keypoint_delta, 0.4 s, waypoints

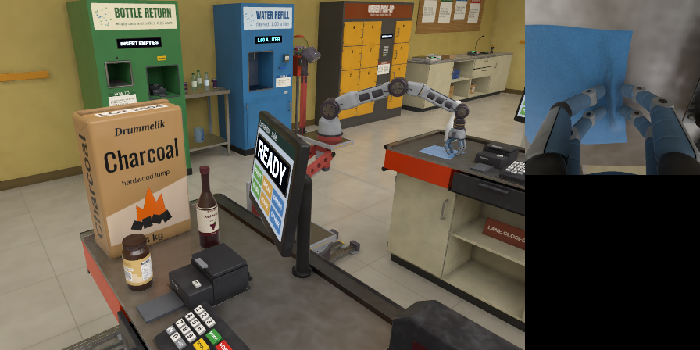R 1136 748 2233, 0 100 0, 64 0 -77, 19, tips 18 -17 146, 18 18 147, -18 18 147, -18 -17 146. Base. Camera 1628, 0 37 93, 100 1 0

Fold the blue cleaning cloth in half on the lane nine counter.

R496501504510500490492500511t500507500i500492500m500491500r500508500
